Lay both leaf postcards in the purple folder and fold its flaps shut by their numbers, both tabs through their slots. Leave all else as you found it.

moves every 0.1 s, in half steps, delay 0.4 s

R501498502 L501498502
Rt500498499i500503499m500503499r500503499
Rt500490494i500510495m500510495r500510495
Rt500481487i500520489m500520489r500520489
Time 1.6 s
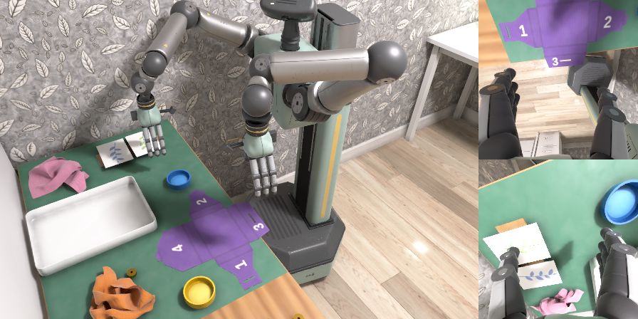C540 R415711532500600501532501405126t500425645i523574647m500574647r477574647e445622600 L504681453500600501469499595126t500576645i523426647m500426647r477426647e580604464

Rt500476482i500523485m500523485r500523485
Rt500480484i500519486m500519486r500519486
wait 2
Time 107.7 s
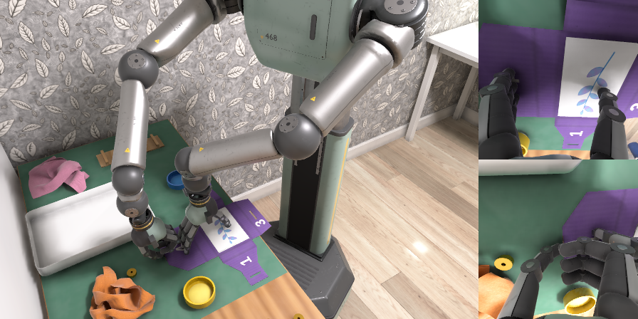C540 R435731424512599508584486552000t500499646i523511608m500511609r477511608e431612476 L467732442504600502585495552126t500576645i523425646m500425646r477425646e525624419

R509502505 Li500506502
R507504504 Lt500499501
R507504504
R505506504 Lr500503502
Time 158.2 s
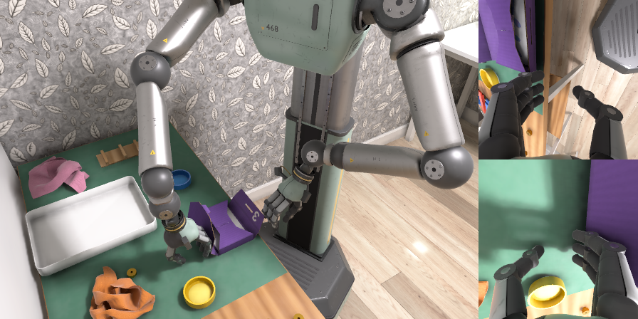C540 R459729422518598510584479550046t500467645i523531646m500531647r477530646e439612473 L521724449460588477576547545046t500533645i523469646m500469647r477469646e604637408

R517492511 L476502488502500494500e506514518
R517492511 L479504490
R517494511m500501500 L487504494501500498500
R514496512 L491502498
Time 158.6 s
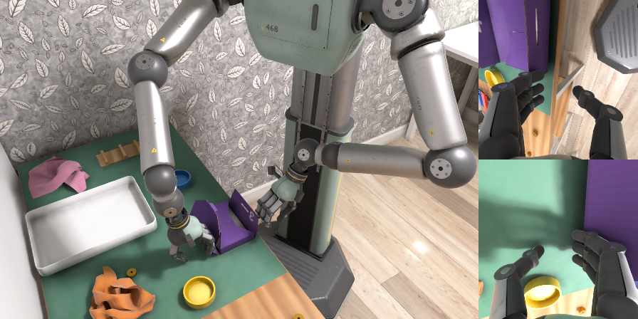C540 R461728423518598510584479550045t500467645i523531646m500531647r477530646e437612474 L517722446462590478577544546046t500533645i523469647m500469647r477469646e606637409

R512498510r500501501 L491500498501500498500i500499500
R509500508 L490500497503500497500
Rr500502501 L488502495i500497500
Ri500502501m500502501 L488506495
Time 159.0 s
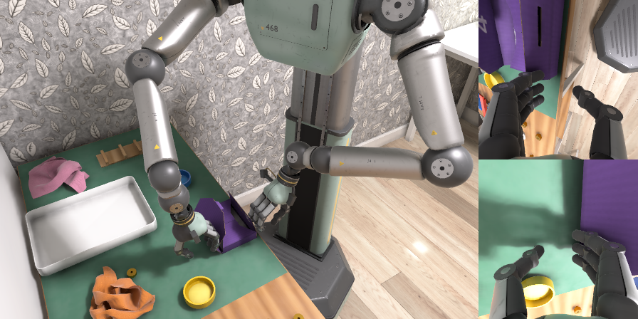C540 R465727425518598510584479549045t500467645i523530646m500530646r477530646e435612476 L512723444465591479579541546046t500533645i523469647m500469647r477469646e606639412

L490510497499500502500i500495500
Rm500502501 L491512498497500503500i500494501
Rm500502500r500502500 L494512498i500494501
Rr500502500 L494512498
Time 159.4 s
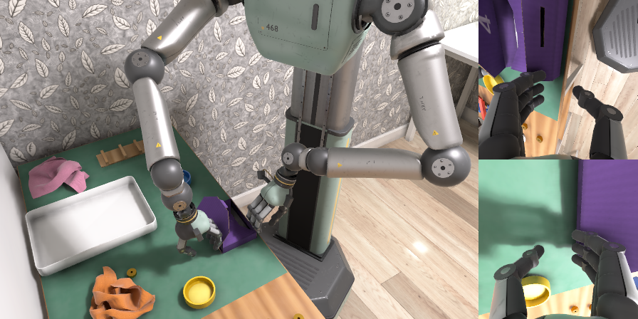C540 R466726426518598510584479550045t500467645i523530646m500530646r477530647e435612476 L511723443466592481579539547046t500533645i523472646m500469647r477469646e606641415

Rm500502500r500502500 L497514497i500494501
Rr500502500 L500514497i500494502
L500510497
L500504500
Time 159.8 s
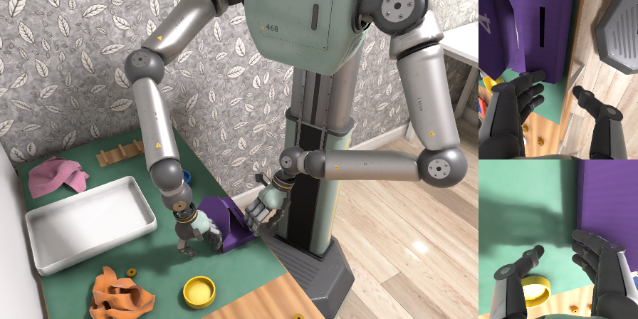C540 R466726426519598510584479549045t500467645i523531647m500531647r477531647e435612476 L509725442464591480579541546046t500533645i523471646m500469647r477469646e605641414

hold
Li500497501
R502500504501500498500
R502496504505500491500 L500502500
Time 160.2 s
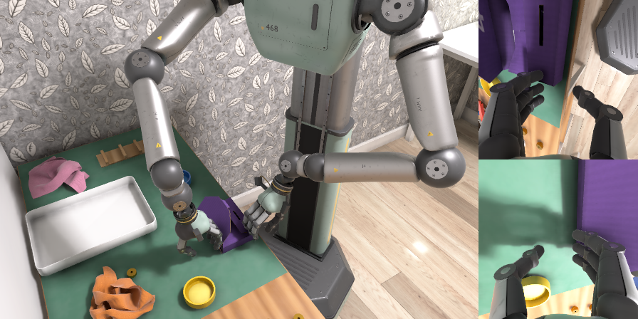C540 R466727426519598510584479549046t500467645i523531647m500531647r477531647e435612476 L508728441464591480579541546046t500533645i523468647m500469647r477469646e604642414

R500492503510500485500 L500504500
R497484500512500479500 Li500498500
R502474501514500477500 L500500503
R518464510512500476500i500500499m500500501 L500500503
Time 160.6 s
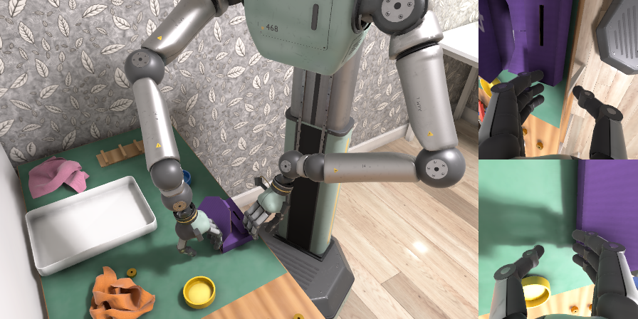C540 R466727426519598511584478549046t500467645i523531647m500531647r477531647e435612476 L508728441464591480579541546046t500533645i523468647m500469647r477469646e604642414

R535464521513500475500m500499500r500499500 Li500499500
R545484530514500477500r500499500
R548506530511500481500
R536520522 Li500500501
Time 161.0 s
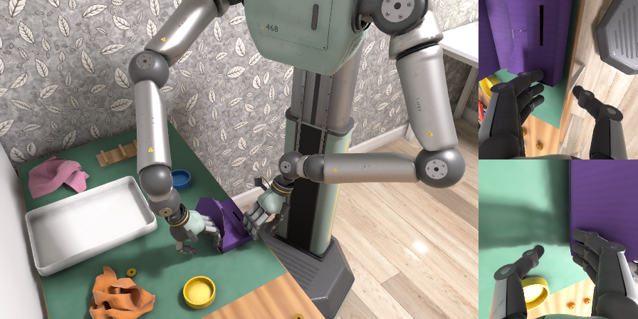C540 R466723427533593519580462547047t500467645i523531647m500532647r477532647e439612473 L508728441464591480579541546046t500533645i523468647m500469647r477469646e604642414

R523522516499500502500i500500501 Li500501500
R517516514495498512500m500501500 L500500503
R515510513493500515500 L502498504
R511504509491500514500 Li500502500
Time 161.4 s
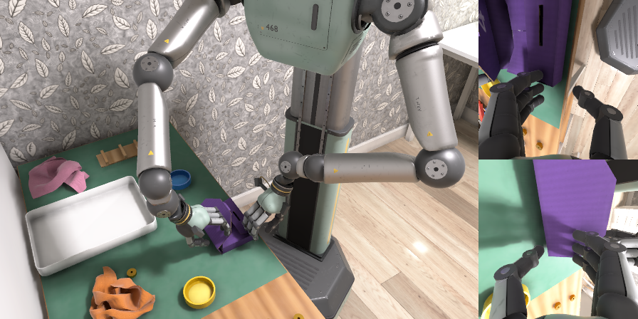C540 R475720432547584527572445542045t500467645i523531646m500530647r477531647e442613471 L508728441464591480578541546046t500533645i523467647m500469647r477469646e604642414

R509502508493500512500
R508502506494500508500
R506502505496500505500t500501500 Li500502500
hold
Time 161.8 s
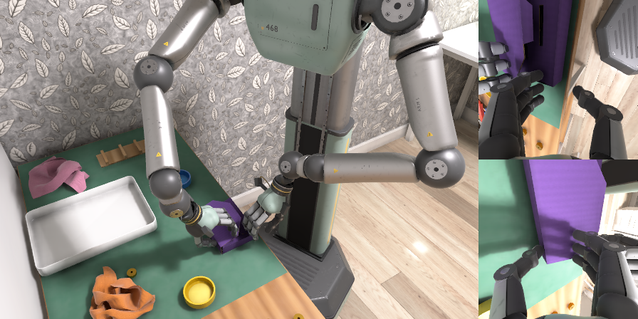C540 R480724434542587526575451544046t500467645i523531647m500531647r477531647e439616475 L508728441464591480578541547046t500533645i523467647m500469647r477469646e604642414

Li500502500
Ri500499499 Li500502500
hold
Li500502500
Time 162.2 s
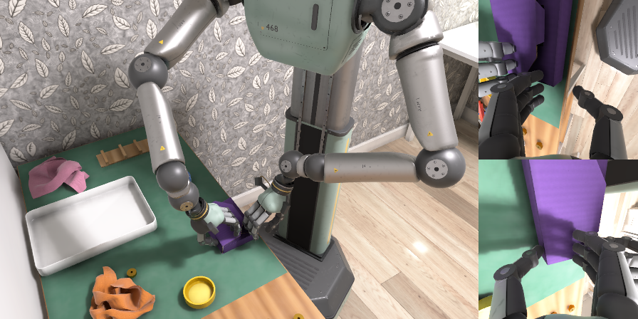C540 R481724435537591521578458546046t500467645i523531647m500531647r477531647e436616477 L509728441464591480578541547046t500533645i523468647m500469647r477469646e604642414

R500496503501500498500
R499494502503500497500 Li500502500
R497496500 L503500503i500502500
R496498499
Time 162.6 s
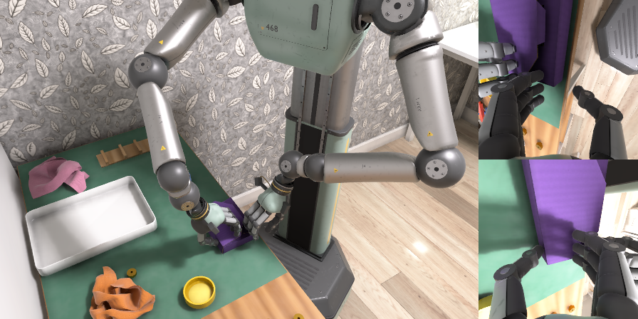C540 R481724435536591521578458546046t500467645i523531646m500531647r477531647e436616477 L509728441464591480578541547046t500533645i523469647m500469647r477469646e604642414

R497500500499500502500
R499500502497500503500
hold
hold
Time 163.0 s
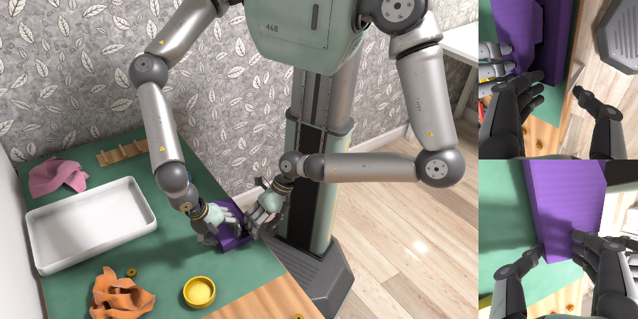C540 R481724435538590523577456546046t500467645i523530646m500531647r477531647e437615477 L509728441464591480578541547046t500533645i523469647m500469647r477469646e604642414

Li500503499
hold
hold
hold
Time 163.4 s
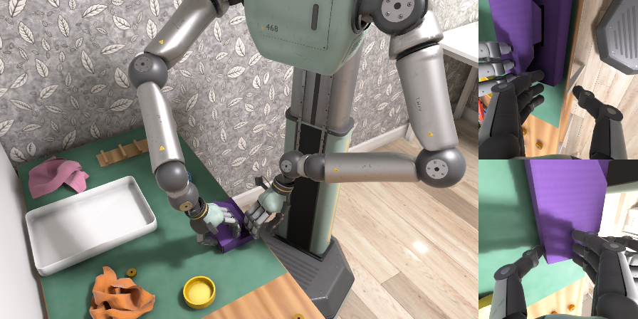C540 R480724435537590522578457546046t500467645i523530646m500531647r477531647e436615477 L509728441464591480578541546046t500533645i523469647m500469647r477469646e604642414

R502500501
R500500500 Li500502500
hold
hold
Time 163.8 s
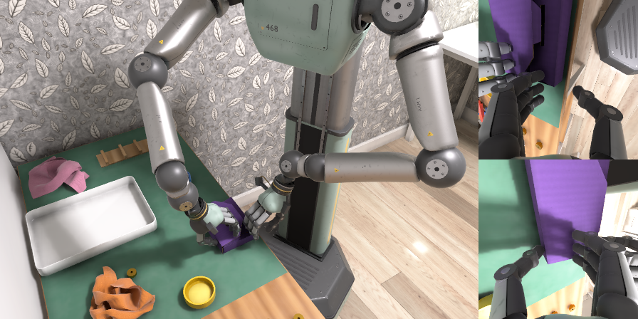C540 R480724435537590522578457546046t500467645i523530646m500531647r477531647e436615477 L509728441464591480579541546046t500533645i523469646m500469647r477469646e604642414

R502500501
R502500501497500503500
R502502501496500507500
R500502503496500507500
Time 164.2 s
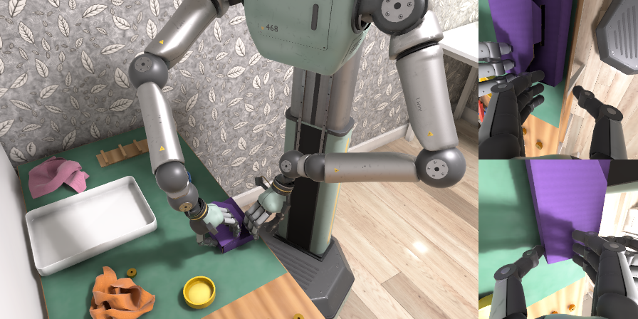C540 R480724434537590522578457546046t500467645i523530646m500531647r477531647e437615477 L509728441464591480579541546046t500533645i523469646m500469647r477469646e604642414

R502504504496500505500
hold
hold
hold
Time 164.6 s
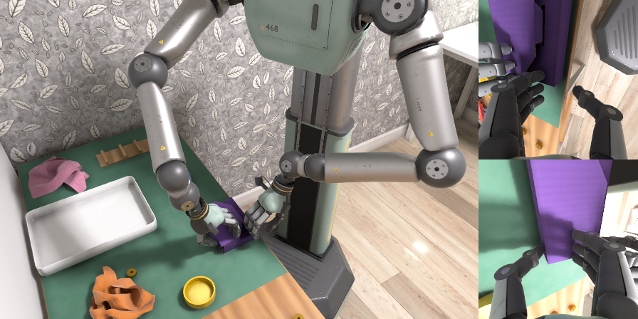C540 R480725434535592521579460546046t500468645i523530646m500531647r477531647e436615477 L509728441464591480579541546046t500533645i523469646m500469647r477469646e604642414

R502502501499500504500
R502504501496500507500
R503504503495500509500
R502506504495500509500i500501501m500499500 Li500501500
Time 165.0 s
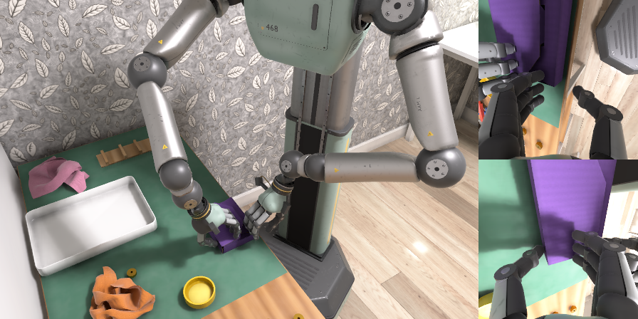C540 R480725434533593519580462547046t500468645i523530646m500531647r477531647e436616478 L509728441464591480579541546046t500533645i523469646m500469647r477469646e604642414

L500500503i500501501
Li500499500
R500500503
R500494503m500498500r500498500
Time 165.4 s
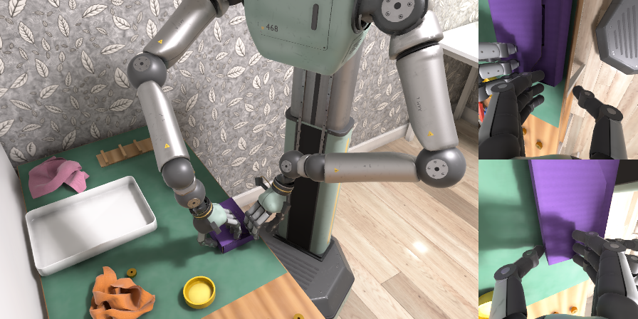C540 R481726434529594517581466548046t500468645i523531646m500532647r477532646e435615478 L509728441465591480579541546046t500533645i523470646m500469647r477469646e604642414

R500490503 Li500499500
R499486502m500499500r500499500 Li500499500
Rm500501500r500501500
Rm500501500r500501500
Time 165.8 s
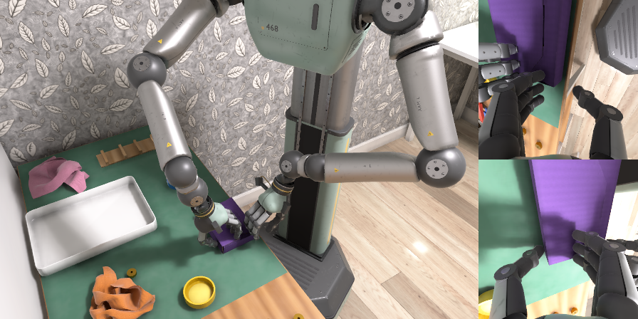C540 R481726434527595517582468548046t500468645i523531647m500532647r477532647e435615478 L509728441465591480579541547046t500533645i523470647m500469647r477469646e604642414

hold
hold
R499492502t500497500i500503500m500503500r500503500 L502492501t500503500i500496500m500496500r500496500
R497486500t500493500i500506500m500507500r500507500 L505482504t500507500i500493500m500493500r500492500
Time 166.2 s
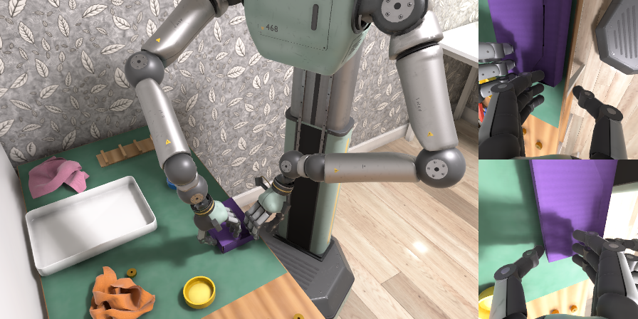C540 R480724434527595516582469548045t500468645i523532647m500530647r477530647e434614479 L509728441465591480579541547046t500533645i523469646m500469647r477469646e604642414

R494480498t500490500i500509500m500510500r500510500 L508472506t500510500i500490500m500490500r500490500
R491474495t500488500i500511500m500511500r500511500 L512464510t500512500i500489500m500489500r500489500
R484462492t500487500i500512500m500512500r500512500 L521454515t500512500i500488500m500488500r500488500e519488493
R476454488t500487500i500512500m500512500r500512500 L530448520t500513500i500488500m500488500r500488500e525486492
R472450487497500503500t500487500i500512500m500512500r500512500 L532444521500500497500t500513500i500488500m500488500r500488500e535494508
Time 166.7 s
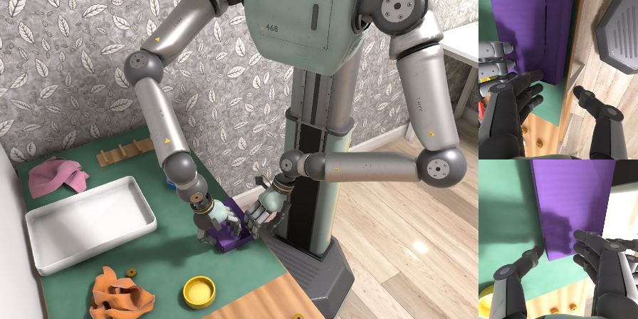C540 R480722434527595516582469548050t500466645i523534647m500534647r477534647e433614479 L509726441465591480579541547051t500535645i523466646m500466647r477466646e605641414

R475448487496500505500t500488500i500511500m500511500r500511500 L530446523502500494500t500511500i500489500m500490500r500490500e543510536
R482458493498500506500 L523458519504500493500t500508500i500493500m500493500r500493500e540530565
R491470495498500506500 L514470514504502493500e534550594
R494478498496500505500 L508476509504502493500e529564628
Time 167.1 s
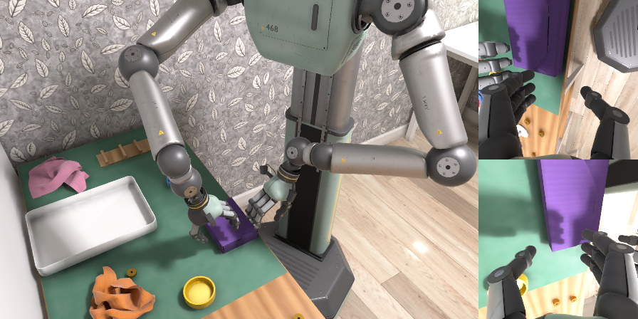C540 R477715432527595516582469548078t500452645i523547647m500547647r477547647e430609479 L513717444464591480579541546078t500548645i523453647m500452647r477452646e609639413

R491476498496500505500 L506476508502500494500e519566664
R493476499498500506500 L512476505502498491500e505558694
R491472498496500507500 L517474504502498488500e483542723
R490466494495500509500 L523470506503498487500e462518721
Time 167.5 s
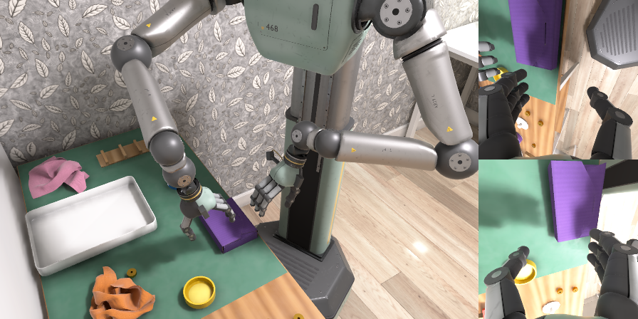C540 R472707430523596514583473549098t500441645i523557647m500558647r477558647e427604479 L518708448469593483581536547098t500558645i523443647m500443647r477443647e617644425

R488466495495500509500 L526468509504498485500e451498670
R490466494494500508500 L521466510506500487500e459488614
R491470495495500506500e493470496 L516470508505500488500e467490571
R494480498e495476496 L512480505
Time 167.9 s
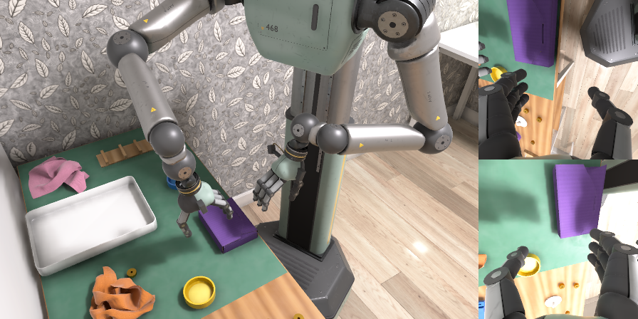C540 R471701428519598511584478550100t500441645i523558647m500558647r477558647e425600479 L521703449475596487583529548100t500559645i523442647m500442647r477442647e619655466

Re499486494
L501498498500500500500
L500498500
hold
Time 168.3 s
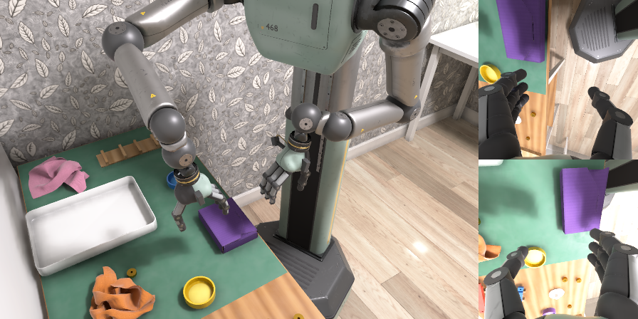C540 R468695427513599507585485550100t500440645i523558647m500558647r477558647e423595480 L527697452484598491585518550100t500560645i523442647m500442647r477442647e610654495

hold
hold
hold
hold
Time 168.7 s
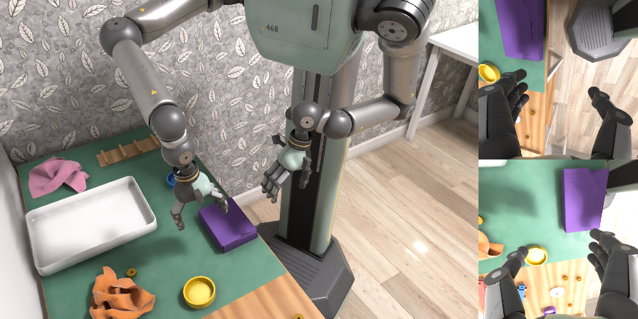C540 R468694427513599507585485550100t500440645i523558647m500558647r477558647e423593479 L527696452485598492585517550100t500560645i523442647m500442647r477442647e609654497

hold
hold
hold
hold
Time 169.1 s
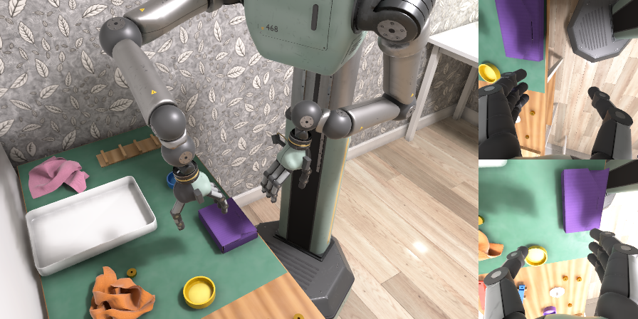C540 R468694427513599507585485550100t500440645i523558647m500558647r477558647e423593479 L527696452485598492585517550100t500560645i523442647m500442647r477442647e609654497

hold
hold
hold
hold
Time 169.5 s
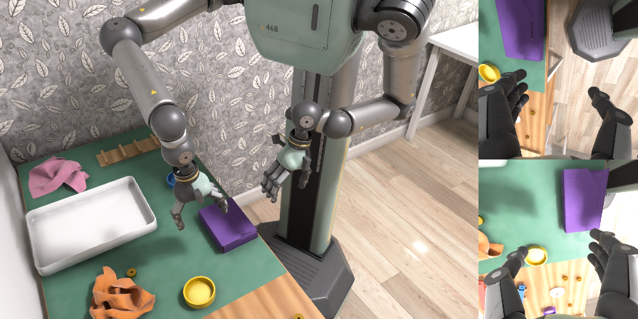C540 R468694427513599507585485550100t500440645i523558647m500558647r477558647e423593479 L527696452485598492585517550100t500560645i523442647m500442647r477442647e609654497

done
